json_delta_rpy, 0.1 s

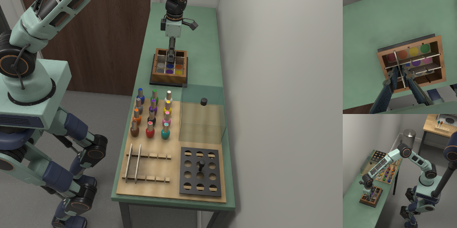R 486 327 53, 0 0 -100, -1 -100 0, 16. Camera 482 -634 779, 2 65 -76, 100 5 7

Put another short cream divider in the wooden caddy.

{"arm": {"position": {"x": -0.5, "y": -2.6, "z": 13.6}, "grip": 0.11}}
